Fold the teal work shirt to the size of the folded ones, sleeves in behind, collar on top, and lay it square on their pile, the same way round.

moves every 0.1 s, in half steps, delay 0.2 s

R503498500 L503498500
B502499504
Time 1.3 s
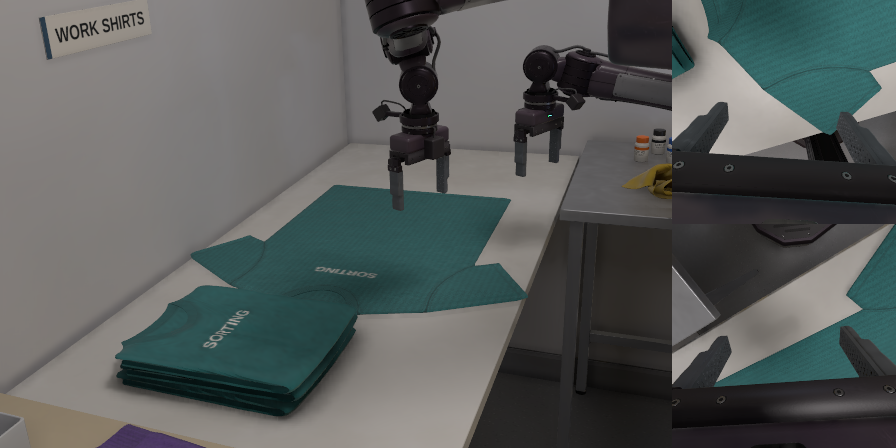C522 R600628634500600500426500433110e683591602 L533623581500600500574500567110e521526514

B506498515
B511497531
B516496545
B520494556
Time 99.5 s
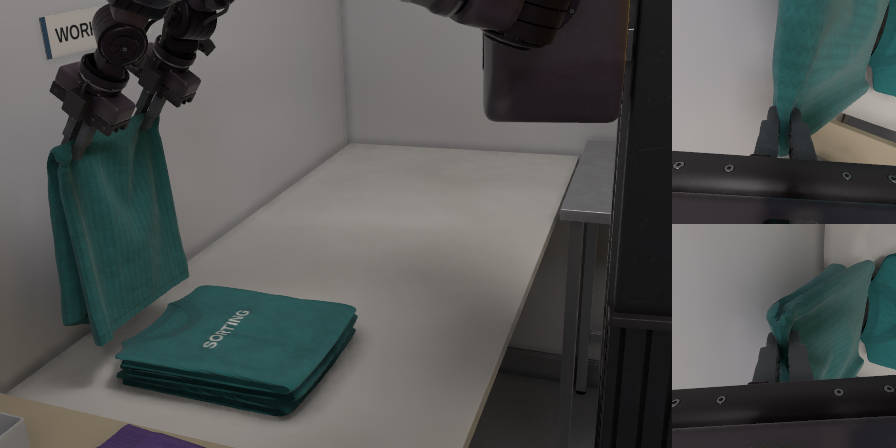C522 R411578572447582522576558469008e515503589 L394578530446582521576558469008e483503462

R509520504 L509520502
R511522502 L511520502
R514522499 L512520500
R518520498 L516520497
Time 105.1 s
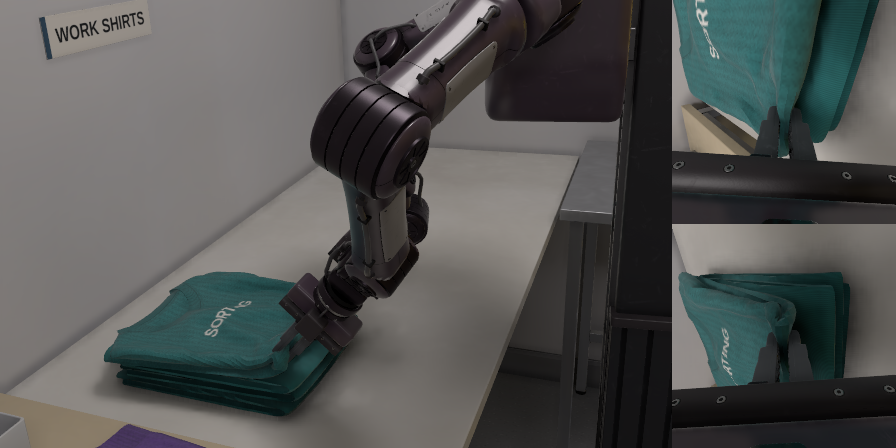C522 R488653542438575525569567472008e520559588 L471653499439575525570566472008e506549422

hold
hold
hold
R504498501 L504498501
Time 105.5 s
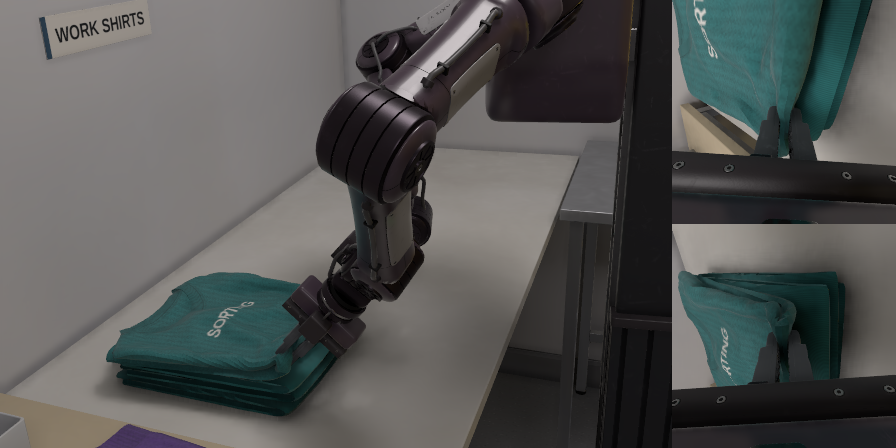C522 R489653541438574525569567472008e521561588 L472653499438575525569566472008e507550422

hold
L505500503
L503500504
hold
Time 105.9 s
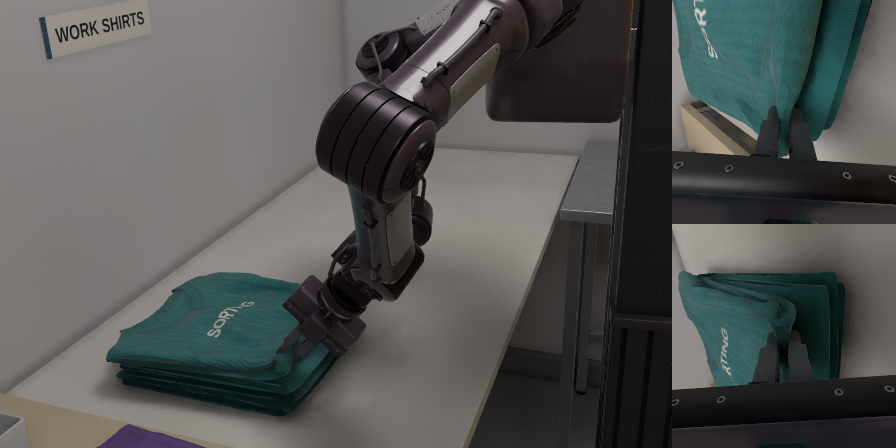C522 R489653541438574525569567472008e521561588 L472653499438575525569567472008e507550422

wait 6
R502498502500500500528 L502498502500500500527
hold
hold
hold
hold
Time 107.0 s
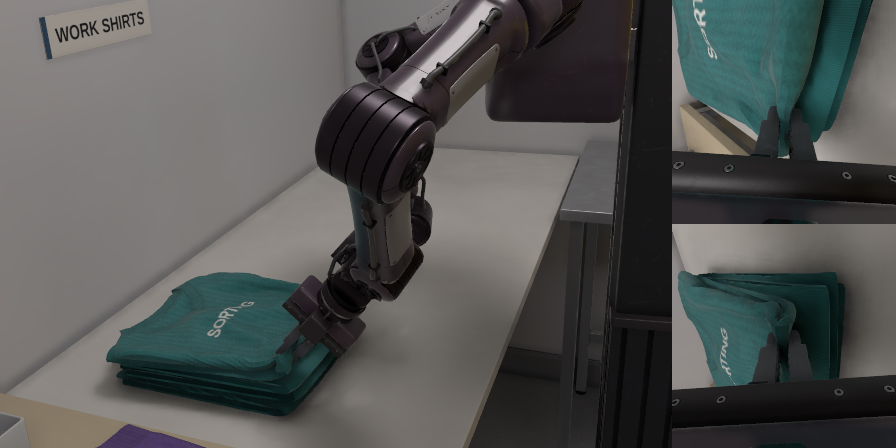C522 R489653541438575525569567472008e521561588 L472653499439575525570566473008e507550422

hold
hold
hold
hold
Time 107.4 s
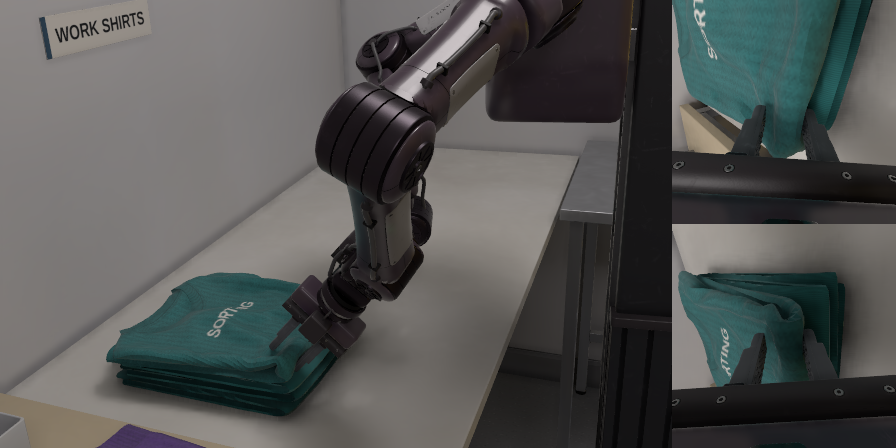C522 R489653541438574525569567472036e521561588 L472653499439575525570566472035e507550422

hold
R506498499 L508498498
R514496497e507512505 L515496495498500502500
R521496494500500500506e514522507 L521496492498500502506
R527494493e517526505 L525494491
R529492490e521530504 L527494491e518504486
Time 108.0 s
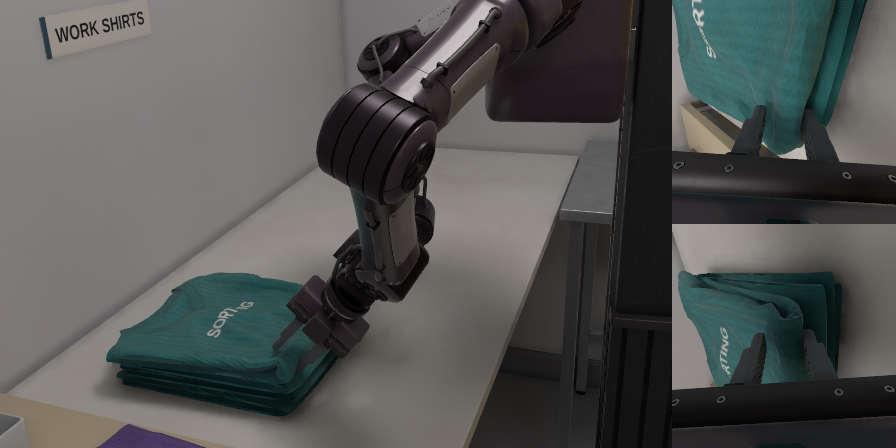C522 R491653541438575525569567472036e522562589 L474653498438574525569567472035e508550421

R529492490e526536509 L527492491e521504484
R529490490e535544509 L529490490
R530488488498500498500e548552517 L531488490500500498500
R531486490e560558523 L531486490
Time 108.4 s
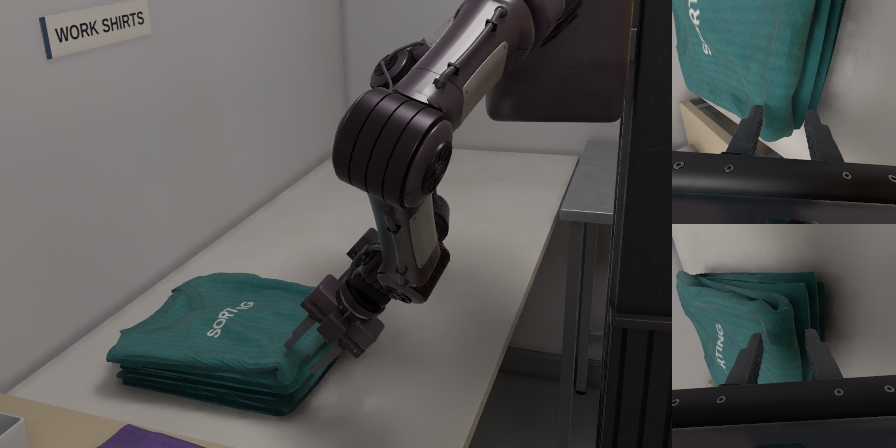C522 R496652539438575525569566472042e527570590 L479652496438574525569567472041e511551419

R527484493500500498500e561552518 L527484493499500496500
R523482491499500496500e553540512 L523482493497500496500
R519480492497500495500 L519482494497500495500
R515478495497500495500 L515480495497500495500
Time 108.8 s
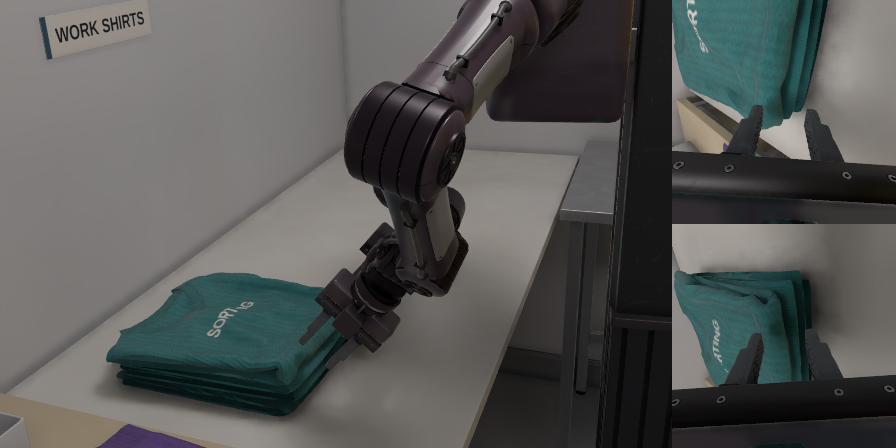C522 R501649536440576524571565472042e540582595 L484649494440576524570565472041e513549416

R512478498497500495500 L511478496497500495500
R512478498497500495500 L510478498496500493500
R510478498497500495500e535518503 L508478500498500492500
R506480501497500495500e529514504 L508480500499500494500
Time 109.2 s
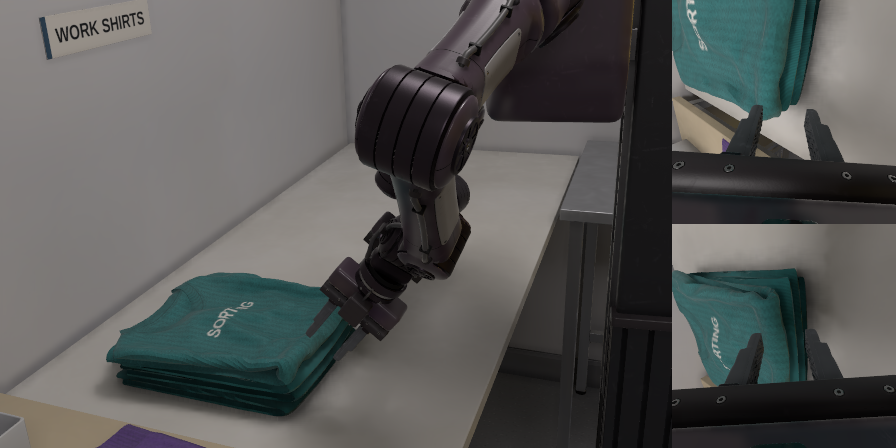C522 R505644535444580522574560470042e551589596 L488644492443579522573561470041e516545413

R504482501497500495500e525510501 L504482499497500495500
R502486502499500496500e518506498 L502486502
Re506502499 L502494502500500498500
L504498501
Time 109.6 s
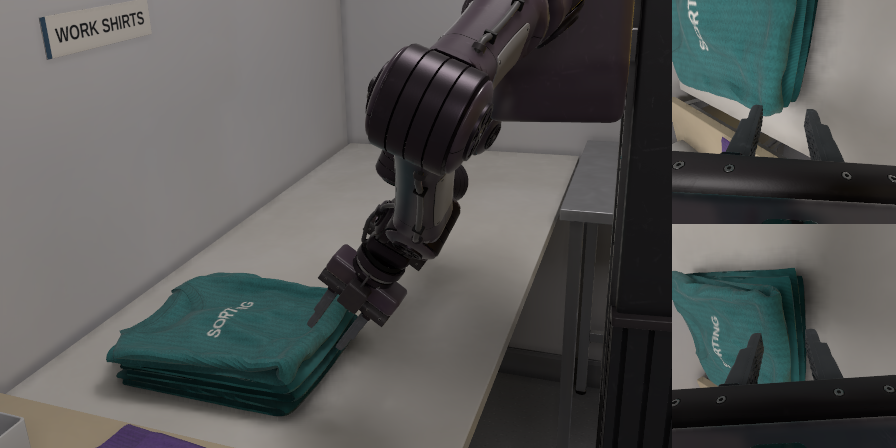C522 R506641535448583521576556469042e559593596 L488641492447582521576557469041e518540410

hold
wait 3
R505500503
hold
hold
